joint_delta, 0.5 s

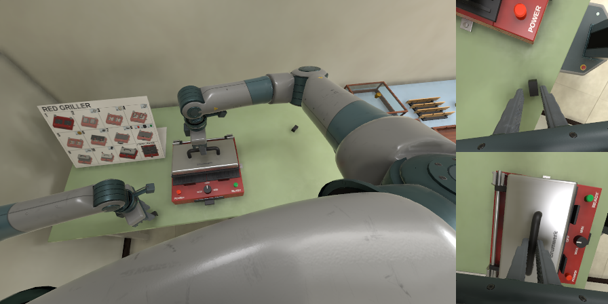R joints 65 23 -86 112 -113 93 9, 486 -38 162, -1 0 -100, -98 19 1, 16. L joints 53 52 -101 132 45 -77 15, 339 237 54, 0 0 -100, -95 -31 0, 34. Torso joints 933. Base. Camera 120 -20 780, 46 -16 -87, -32 -95 0

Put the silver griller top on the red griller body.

R493495493500491501506485 L499500500500499500500500 B500500500
